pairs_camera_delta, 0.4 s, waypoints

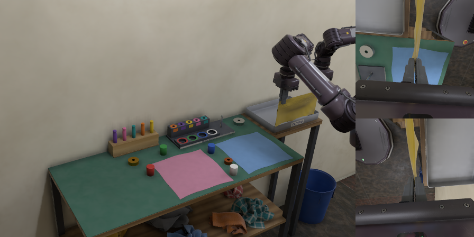R 648 -127 1991, -3 87 49, -51 -43 74, 3. L 467 -78 1894, -4 87 49, 51 44 -74, 2. Base. Camera 1038, 4 -87 -49

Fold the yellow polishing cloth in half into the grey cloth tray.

R: position x=-4 y=-7 z=+16 rotation rx=+2.6 ry=-0.6 rz=+1.2 grip=-2 | L: position x=-5 y=-7 z=+16 rotation rx=+2.6 ry=-0.6 rz=+1.2 grip=-2 | base forward=+0 left=+0 turn_left=+0.0
